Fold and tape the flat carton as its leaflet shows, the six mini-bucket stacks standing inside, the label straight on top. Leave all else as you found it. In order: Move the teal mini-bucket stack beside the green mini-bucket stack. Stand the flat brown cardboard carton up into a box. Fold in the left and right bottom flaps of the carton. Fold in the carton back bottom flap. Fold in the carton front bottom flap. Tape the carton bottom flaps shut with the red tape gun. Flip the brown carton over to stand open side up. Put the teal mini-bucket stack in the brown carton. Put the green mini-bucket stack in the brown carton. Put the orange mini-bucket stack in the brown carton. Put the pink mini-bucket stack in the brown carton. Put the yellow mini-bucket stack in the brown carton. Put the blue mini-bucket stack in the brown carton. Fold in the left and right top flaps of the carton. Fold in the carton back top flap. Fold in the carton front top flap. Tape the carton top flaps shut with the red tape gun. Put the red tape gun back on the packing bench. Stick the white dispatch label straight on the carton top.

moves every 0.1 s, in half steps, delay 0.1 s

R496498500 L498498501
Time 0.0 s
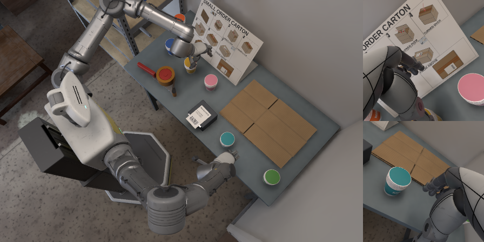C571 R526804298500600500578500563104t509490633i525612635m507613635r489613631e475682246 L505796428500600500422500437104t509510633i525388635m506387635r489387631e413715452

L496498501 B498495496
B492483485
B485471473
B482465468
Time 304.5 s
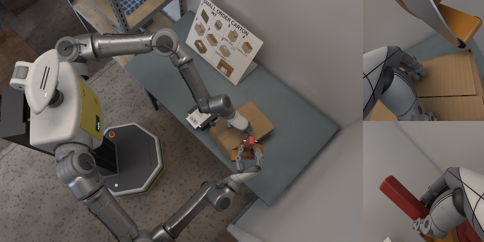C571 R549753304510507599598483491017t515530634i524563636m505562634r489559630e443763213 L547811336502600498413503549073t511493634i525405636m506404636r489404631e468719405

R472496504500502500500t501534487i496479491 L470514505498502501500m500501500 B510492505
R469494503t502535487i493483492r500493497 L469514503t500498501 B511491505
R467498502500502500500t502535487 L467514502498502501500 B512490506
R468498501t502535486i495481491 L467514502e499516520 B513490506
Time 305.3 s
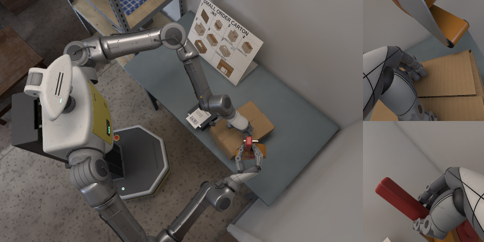C571 R549754303511507599598483491016t515529634i527562636m506562634r489561630e448771206 L547811336502600498413503549073t511494634i525405636m506404635r489404631e476718412

R465496505t502535487 L463514504498502501500e498522522 B514489507
R465498503500502500500t502535487 L465514503498502501500m500503500e496518519 B514489507
R467498502499502498500t502535487i498478490 L465514503498502501500e496518519 B513490506
R467498502t502535487r500497499 L465514505498502501500t500499500m500503501e496518519 B512491506
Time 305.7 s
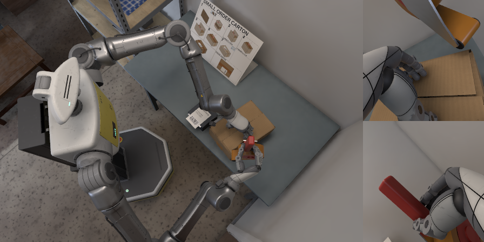C571 R549754304511507599598483491017t515530634i522563636m505562634r489559629e452775204 L547811336502600498413503549073t511494634i525405636m506404635r489404631e480719415

R467496504499502498500t502534487 L465514505e496522519 B512491506
R467496504t501534487i501476490 L467514504497502499500e498522516 B512491505
R471498503502502499500t501534487 L469514503498502501500e495518515 B511491505
R475496501t501534487 L471514503498502501500e497520514 B511491505
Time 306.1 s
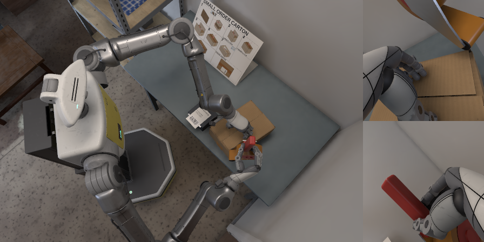C571 R548753304511507599598482491017t515530634i521563636m505562634r489558629e454778201 L547811336502600498413503549073t511493634i525405636m507404635r489404631e483720418

R473496502t501534487i499477490 L472514504498502501500 B510492505
R475498503500500500500t501534487m500496498 L474514504m500503500 B509493504
R478498504500502500500t501534487 L476514505t500499501 B508494504
R482496503t501534487 L478514504498502501500 B507495503
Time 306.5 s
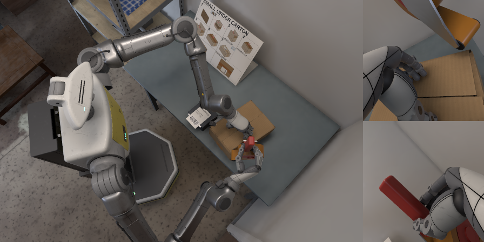C571 R549753304510507599598483491017t515530634i523563636m506562634r489559630e457781200 L547811336502600498413503549073t511494634i525405636m506404635r489404631e486720419

R484496502t501534487 L480514503 B506495503
R485496501t501534487 L482514505 B505496503
R488498502t500534487 L486514503499500498500 B504497502
R491498504t500534487 L487514505 B503498501
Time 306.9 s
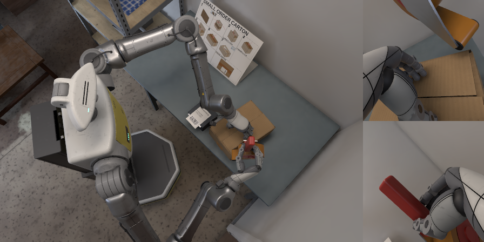C571 R549753304510507599598483491017t515530634i523563636m506562634r489559630e459782199 L547811336501600498413502549073t511494634i525405636m507405635r489404631e487720420

Rt500534487 Lt500499500
Rt500534487
Rt500534487r500496498
Rt500534487
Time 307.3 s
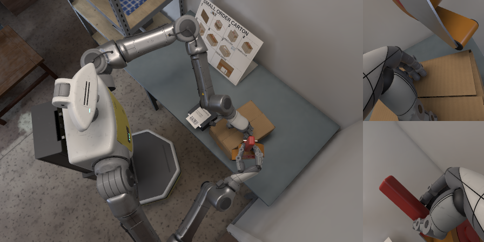C571 R549753304510506599598483491017t515530634i523563636m506562634r489559630e459782199 L547811336502600498413503549073t511493634i525405636m507404635r489404631e488721421

R498496501500502500500t500534487
Rt500534487 Lt500500499
R497498503t500534487m500496499r500497499
Rt500534487
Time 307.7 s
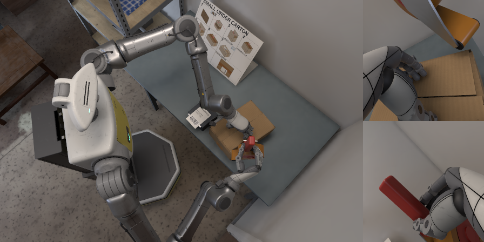C571 R549753304511506599598483491017t515530634i523563636m506562634r489559630e459783199 L547811336502600498413503549073t511494634i525405636m507404635r489404631e488721421

Rt500534487
Rt500534487
Rt499534487r500496498 Lt500500501m499503500
Rt499534487 L498498501500500500500
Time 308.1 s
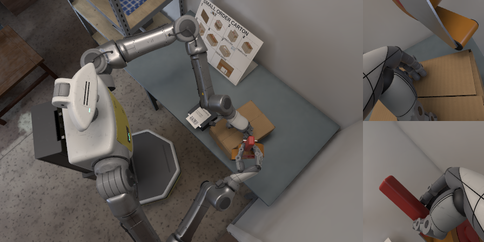C571 R549753304511506599598483491017t515530634i523563636m506562635r489559630e459783199 L547811336502600498413503549073t511494633i525405636m507404635r489404631e488721421

Rt499534487
R496494501t499534487e509502496 L497500503e500506500
R496494501t499534487e513506495 Lm500501501e499510503
Rt499534487e515510494 Lt500498501e498510501
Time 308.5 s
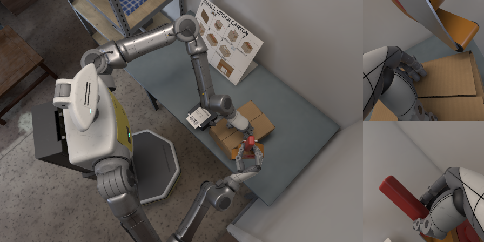C571 R549753304511507599598483491017t515530634i523563636m506562635r489559630e459783199 L547810336502600498413503550074t511495634i525405636m506405635r489404631e488720420

Rt499534487e518510495 Lt500498500e498510501
Rt499534487e519512493 Le498510501
Rt499534487e521514492 Lm500501500e497510499
Rt499534487e521514492 L497504503e497508499
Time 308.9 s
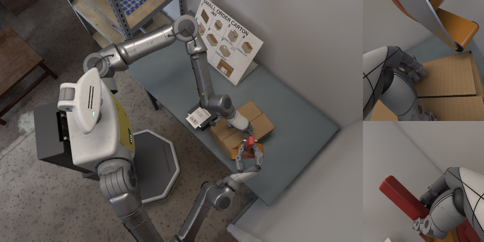C571 R549753304511507599598483491017t515530634i523563636m506562635r489559630e462786197 L547810336502600498413503549073t511494634i525405636m506405636r489404631e487721421

Rt499534487e521514492 Le497508497
Rt499534487r500497499e521514492 Lt500498500m500500501e497508497
Rt499534487e521512492 Le495508498
Rt498534487e519510495 Le495510498
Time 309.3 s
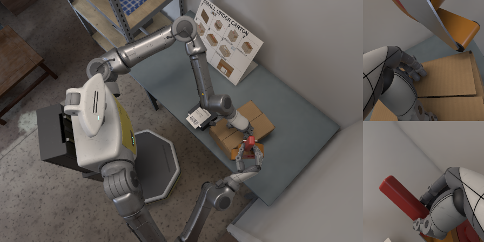C571 R549753304511506599598483491017t515530634i523563636m506562635r489559630e466789195 L547810336502600498413503549073t511494634i525405636m506405635r489404631e486721421

Rt498534487e518510495 Lt500497500e497510497
Rt498534487r500496498e516508496 L497506503e497508497
Rt498534487e512508498 Lm500499500e497508497
Rt498534487e510506498 Le499508496
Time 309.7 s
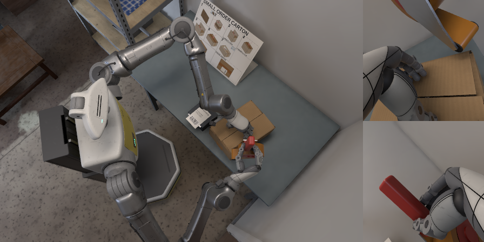C571 R549753304511506599598483491017t515530634i523563636m506562635r489559630e469791194 L547810336502600498413503549073t511494634i525405636m506405636r489404631e485722421

R497500503t498534487
Rt498534487r500497499 Lm500499500
Rt498534487
R498498501t498534487
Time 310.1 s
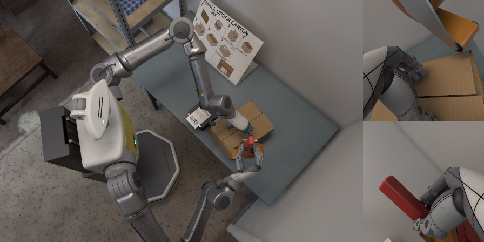C571 R549753304511506599598483491017t515530634i523563636m506562635r489559630e470792193 L547810336502600498413503549073t511494634i525405636m506405635r489404631e484722420

Rt498534487i499478490
Rt498534487 Lt500497501
Rt498534487i497480491r500496498
Rt498534487i493488495m500495498r500493497 L497508503
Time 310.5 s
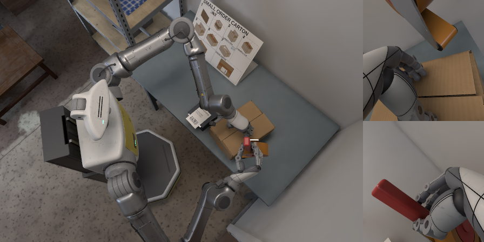C571 R549753304511506599598483491016t515528634i531559635m506562635r489563631e470792193 L547810336502600498413503549073t511494634i525405636m506405635r489404631e484722420

Rt498535487i493489496 L497512503
Rt498535487i495483493r500495498
Rt498534488i495481492 L497512503
Rt498533487i495480491 Lm500499501
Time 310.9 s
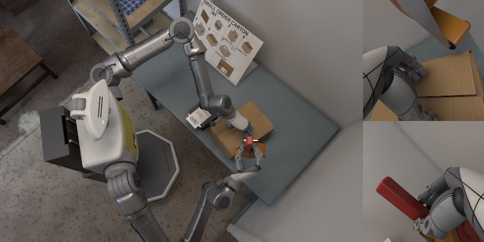C571 R549753304511506599598483491017t515530634i526563636m506562635r488561630e470792193 L547811336502600498413503549073t511494634i525405636m506405635r489404631e484723420

Rt498533488i496479491m500495497
Rt498533488i497478490 Lt500497500m500498501
Rt498533488
Rt498533488i496480491 Lt501497499
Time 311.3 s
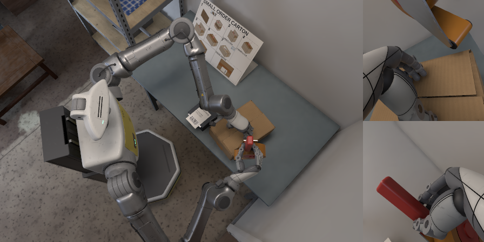C571 R549753304511506599598483491017t515530634i527562636m506562635r488560630e470792193 L547811336502600498413503549073t511494634i525405636m506405635r489404631e485723420

R509496512499498498500t498534487i495481492m500495498 L497512503
R523496527499494498500t498534487i495482492
R545496545500488500500t498534487i495481491 L499512503
R562498560500486500500t498534487i496480491 L499514503
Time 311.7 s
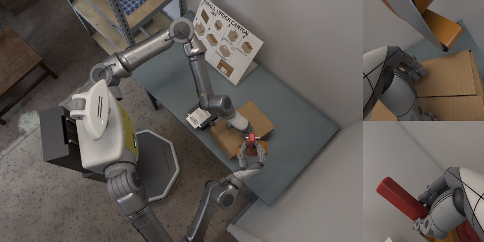C571 R552753308507507600598483494017t515530634i526562636m506562635r488560630e473791195 L547811336502600498413503549073t511494633i525405636m506405635r489404631e485723420

R572496569497484499500t498533488i497479491
R572496571497484499500t498533488 L497514503
R573494568497484499500t498533488i495480492 Lt500497501
R572496569497484499500t498534487i493484493 Lm501497501
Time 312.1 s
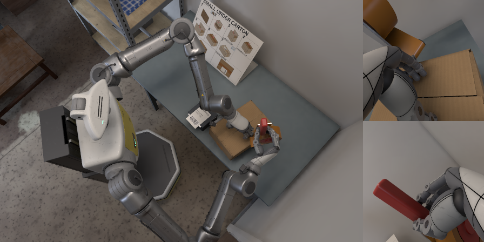C571 R567753323494507600598483507016t515529634i530561635m506562635r489561630e490784205 L547811336502600499413502549073t511494633i525405636m506405635r489404631e485723420

R570496571500482500500t499535487i493483493m500496498
R568498577500482500500t499534487i495481491
R561498581497478499500t499534487i496478490e574404581 Lt501496501
R556500584497472499500t499533487
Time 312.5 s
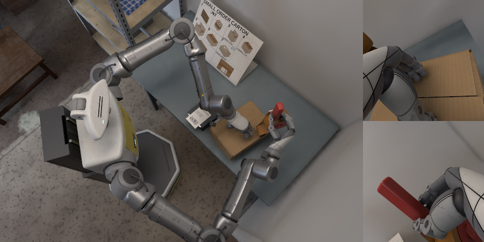C571 R581754339480507598596482521017t515530634i525563636m506562635r488560630e507768217 L547811336502600499413502549073t511494634i525405636m507405635r489404631e485723420

R551502583497468499500t499533488
R550502586497468499500t498533487i499476489 Lm500496500
R543512578497472499500t498533488
R532526567500474500500t498534487
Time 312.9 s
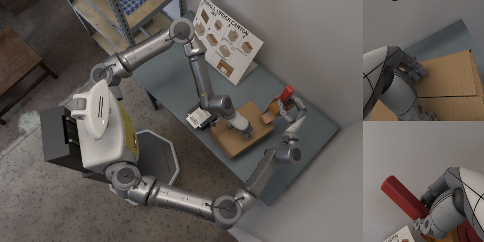C571 R591755356456508590588482544017t515529634i525563636m506562634r489559629e521750243 L547811336501600499413502549073t511494634i525405636m507405635r489404631e485722419

R515548546500484500500t498534487i495481491
R499568524499494498500t498534487i494483492r500494497 L496512501
R493570505t499534487i494482492 Lt500497500
R493558498500502500500t499534487i496479491
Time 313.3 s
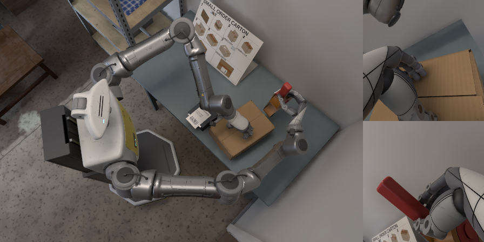C571 R593767364447508584582482554017t515529634i526563636m506562635r488560630e525756265 L547811336501600499413502549073t511493634i525405636m507404635r489404631e485722419

R492534501t499534488r501496499 Lt500498500
Rt499534488 Lm500497501
Rt499534488i492483493r500495498
Rt499535487i492486494r500493497
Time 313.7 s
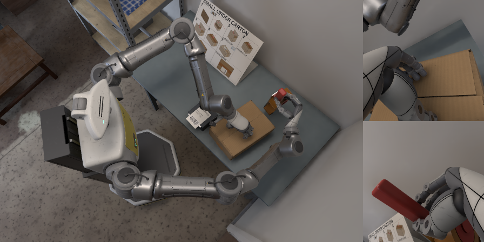C571 R593774365447508585583483553016t515528635i531559635m506562634r489561631e524761265 L547811336502600499413502549073t511493634i525405636m506404635r489404631e484722420

Rt500536487i492484493 Lt500498500
Rt499535487i495479491r500496498 Lm500498501
R497498499t499534487i496479490
R497498497t499534487i497477490m500496499 Lt500498500
